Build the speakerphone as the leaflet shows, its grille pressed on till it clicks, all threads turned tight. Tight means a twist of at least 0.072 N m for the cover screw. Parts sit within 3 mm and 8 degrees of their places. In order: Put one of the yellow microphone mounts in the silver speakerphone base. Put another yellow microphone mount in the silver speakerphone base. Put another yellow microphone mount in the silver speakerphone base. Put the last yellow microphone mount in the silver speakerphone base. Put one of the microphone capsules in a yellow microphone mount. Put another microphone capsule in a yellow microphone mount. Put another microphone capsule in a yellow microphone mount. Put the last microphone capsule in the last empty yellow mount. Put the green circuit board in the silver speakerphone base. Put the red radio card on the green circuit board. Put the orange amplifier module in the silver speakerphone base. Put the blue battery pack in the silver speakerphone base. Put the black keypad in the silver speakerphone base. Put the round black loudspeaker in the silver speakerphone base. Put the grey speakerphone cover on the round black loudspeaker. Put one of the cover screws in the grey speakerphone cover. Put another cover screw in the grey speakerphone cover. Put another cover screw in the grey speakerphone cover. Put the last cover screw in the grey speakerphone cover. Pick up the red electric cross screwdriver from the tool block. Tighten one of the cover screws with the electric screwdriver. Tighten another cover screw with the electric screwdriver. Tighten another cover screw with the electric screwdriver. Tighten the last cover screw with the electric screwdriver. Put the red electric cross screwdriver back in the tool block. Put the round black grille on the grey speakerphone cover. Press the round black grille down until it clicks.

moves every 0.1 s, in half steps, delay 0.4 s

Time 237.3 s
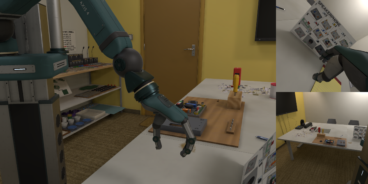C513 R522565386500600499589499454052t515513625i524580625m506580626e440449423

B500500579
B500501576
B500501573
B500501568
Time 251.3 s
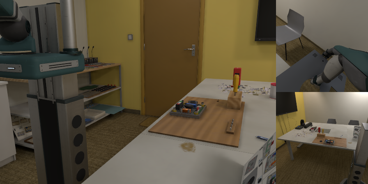C513 R406560309530595497471506405077t515502625i524595626m506592625e387451404

B453500500
B449500500
Rt503533497 B446500500
B443500500
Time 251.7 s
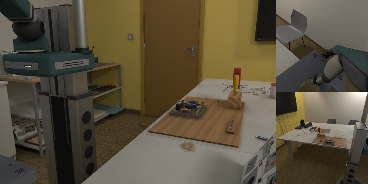C513 R414560324530595497471506405077t515502625i524595626m506592625e396451418

B441500500
B438500500
B436500500
B434500500
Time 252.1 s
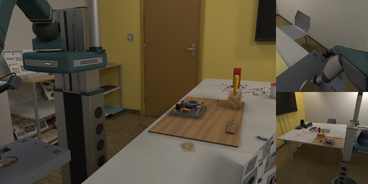C513 R426560344530595497471506405077t515502625i524595626m506592625e407451437

B432500500
B430500500
B429500500
B428500500
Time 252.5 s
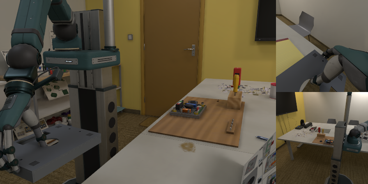C513 R440560368530595497471506405077t515502625i524595626m506592625e421451460

B427500500
B427500500
B426500500
B425500500
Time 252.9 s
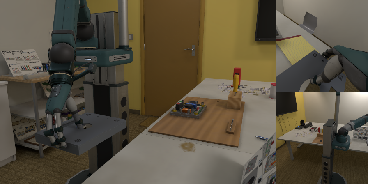C513 R456560394530595497471506405077t515502625i524595626m506592625e437451487

B426500500
B426500500
B427500500
B427500500
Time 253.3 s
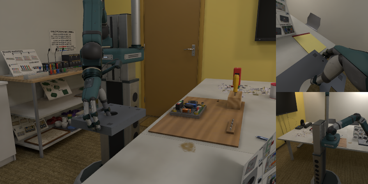C513 R473560423530595497471506405077t515502625i524595626m506592625e453451515

B428500500
B430500500
B431500500
R500500500501500498500 B432500500
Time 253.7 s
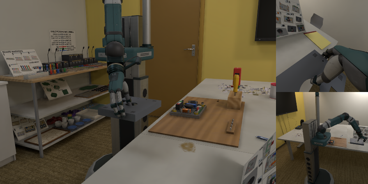C513 R490560451530595497471506405077t515502625i524595626m506592625e470451543

Rt504533497i498482500 B434500500
B437500500
B439500500
B442500500
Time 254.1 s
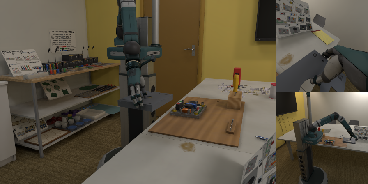C513 R506560477530595497471506405077t515502625i524595626m506592625e486451570

R502498501 B444500500
B447500500
Rt501533497i499482501 B450500500
B454500500
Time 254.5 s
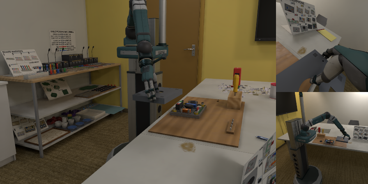C513 R520560501530595497470507405077t517502625i523595625m506592625e500451595

B457500500
B460500500
B464500500
B468500500
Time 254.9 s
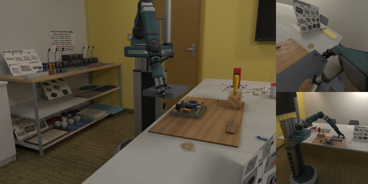C513 R532560521530595497470506405077t517502625i523595625m506592625e513451615

B472500500
B476500500
B480500500
Rt500533497 B484500500
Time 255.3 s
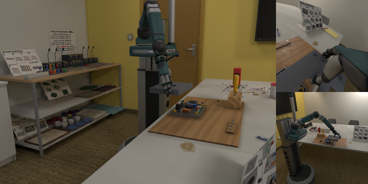C513 R540560536530595497470506405077t516502625i523595625m506592625e522451630

B489500500
B493500500
hold
B499500507
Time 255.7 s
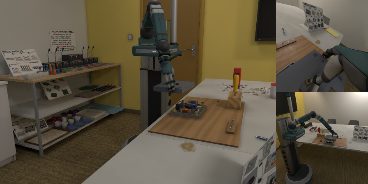C513 R546560545530595497470506405077t516502625i523595625m506592625e527451640

B500500521
R504498501 B500500539
B500500553
B500500561
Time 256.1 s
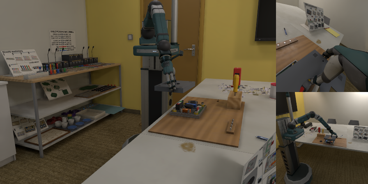C513 R547560547530595497471506405077t515502625i523595625m506592625e529451643

R502498501 B500500563
B500500560
B500500550
Rt503533497i499482501 B500500536
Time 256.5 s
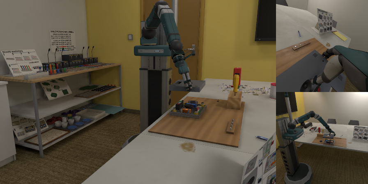C513 R571560551530595501483507402077t514502625i523595625m506592625e539451643

R497500500 B500500519
R497500500
R497498500
hold
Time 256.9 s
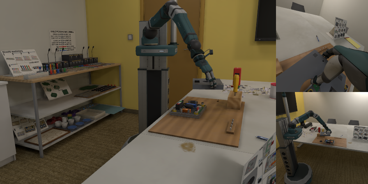C513 R602560561530595506500507400077t514502625i523595625m506592625e555451647

hold
R497498500
R484498500500502500500
R469498504500504500500
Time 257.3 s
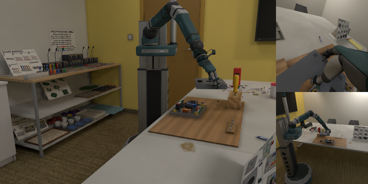C513 R604560562530595507502507400077t515502625i523595625m506592625e558451648

R448498507501508498500
R429498510503510500500
R414498508502512501500
R407500508500514500500
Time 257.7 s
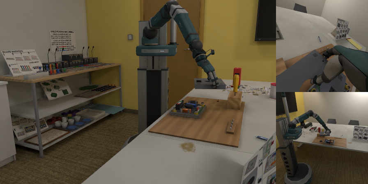C513 R602560562530595506501506400077t515502625i523595625m506592625e557450648

R404500511500516500500
R404498511503516500500
R403498510502516501500
R403500510502516501500
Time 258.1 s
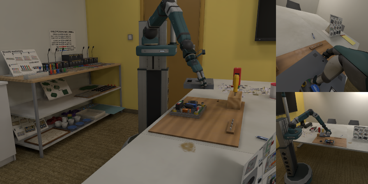C513 R585560564530595504492506401077t515502625i523595625m506592625e550445648

R404498508502516501500
R406498509502516501500
R414498508500516500500
R427500508500514500500
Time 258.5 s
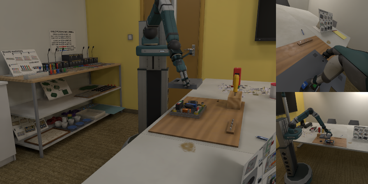C513 R564560566530595500480506402077t515502625i523595625m506592625e541440648

R441500507502510501500
R452498503502508501500t504533497
R465498503502506501500
R478498503500504500500
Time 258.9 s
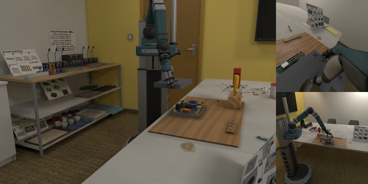C513 R545560568530595496468506405077t515502625i523595625m506592625e532437649

hold
R497500500
hold
hold
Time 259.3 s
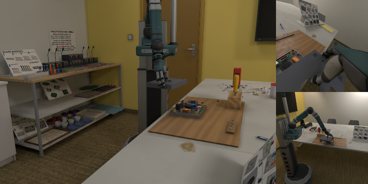C513 R536560569530595495463506407077t516502625i523595625m506592625e527436649

Rt501533497
hold
R502498501
hold
R503498500501500498500
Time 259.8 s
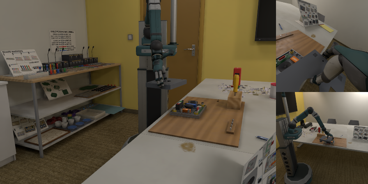C513 R535560569530595494463506407077t517502625i523595625m506592625e527436649

hold
hold
hold
B500500504
B500500515
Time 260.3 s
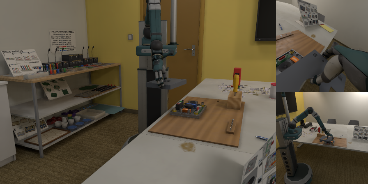C513 R536560569530595494462506408077t516502625i523595625m506592625e527436649

B500500531
R503498502 B500500546
R503498502 B500500557
B500500564
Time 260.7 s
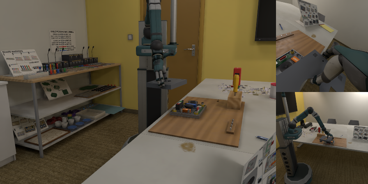C513 R537560569530595495463506407077t516502625i523595625m506592625e527436649

R502498501 B500500568
B500500569
B500500565
B500500557
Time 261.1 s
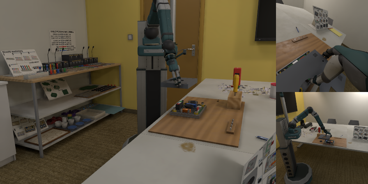C513 R562560572530595499477506403077t516502625i523595625m506592625e538436650

B500500546
R500500500 B500500532
B500500516
R498498499
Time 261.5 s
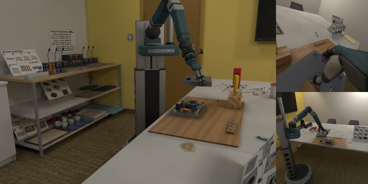C513 R594560582530595505498506400077t516502625i523595625m506592625e555436653

R498498499
hold
Rt501533497
hold
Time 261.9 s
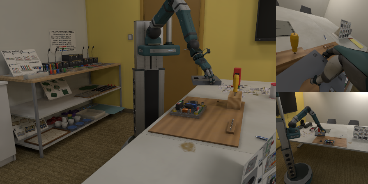C513 R606560588529595508506506400077t516502625i523595625m506592625e563436656

hold
R490502490500502500500
R479508478502506501500
R464516461503508500500
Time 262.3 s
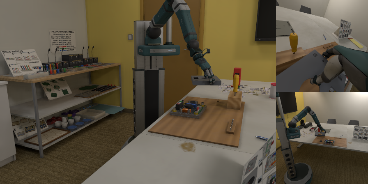C513 R606560588529595508506506400077t515502625i523595625m506592625e563436656

R454520448502512501500
R444524438502512501500
R438526433502514501500
R435528431502514501500
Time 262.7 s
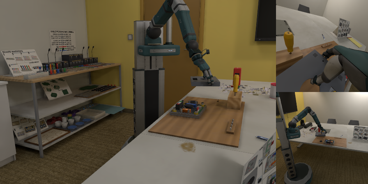C513 R602562584529595507503507400077t515502625i523595625m506592625e562437655

R435528431502514501500
R435526431502512501500
R437526432502512501500
R441528436502512501500
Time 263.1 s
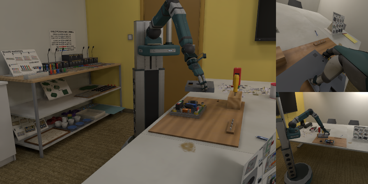C513 R590567570529596506493508401077t515502625i523595625m506592625e557445648

R445528441502510501500
R455528454502508501500
R466530465500506500500
R481534479
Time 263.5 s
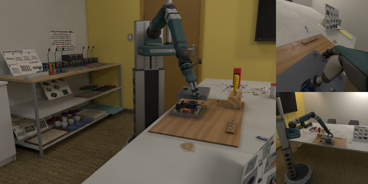C513 R577574555529596504483510402077t515502625i523595625m506592625e551456641

R491536493
R496528499
R500518500
hold
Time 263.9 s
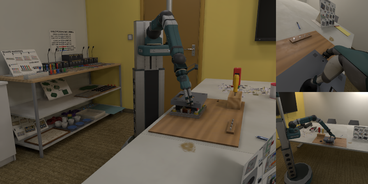C513 R568581546528596504478510403077t515502625i523595625m506592625e546467637

hold
R500498500
hold
hold
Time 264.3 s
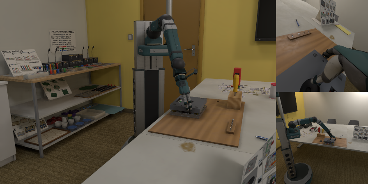C513 R568587545528596504478510403077t515502625i523595625m506592625e545473635

hold
R500496503498502499500
R499494504494502498500
R498496506494502498500
R499502504497502498500
R502506501
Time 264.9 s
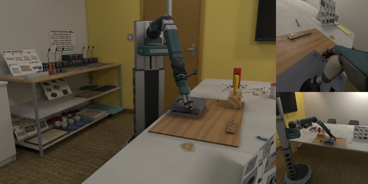C513 R568587545528596503478510403077t515502625i523595625m506592625e546474635

R502506501
R502506501t503533497
R502508501
R500506500
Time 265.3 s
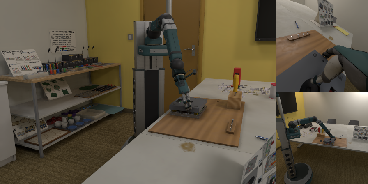C513 R567586546530595499476506403077t515502625i523595625m506592625e545472635

R500502500
hold
hold
R503500500
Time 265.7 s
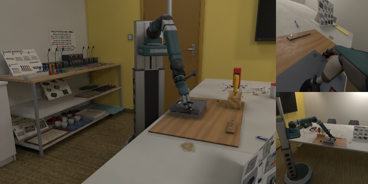C513 R567588546530595499476506403077t515502625i523595625m506592625e545473635

R506498499
R505498497
hold
hold
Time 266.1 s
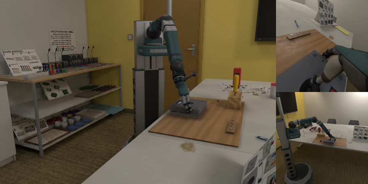C513 R567589546530595499476506403077t516502625i523595625m506592625e545474635

R503498500
hold
hold
R500500500500500500500t501525499i500486501m500487499
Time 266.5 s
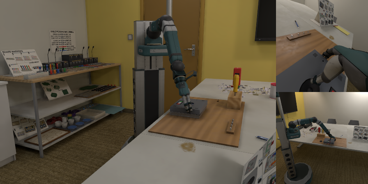C513 R568589545530595499476506403077t516502625i523595625m506592625e546474635

Rt500508501i500495501m500496500
Rt500499500i500501500m500501500
Rt500497500i499503500m500503500
Rt501496500i500505500m500505500
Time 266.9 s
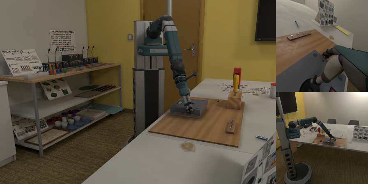C513 R568589545530595499477506403077t516502625i523595625m506592625e546474635

Rt500494500m500508500
Rm500506500
Rm500503500
R500498500i500499500
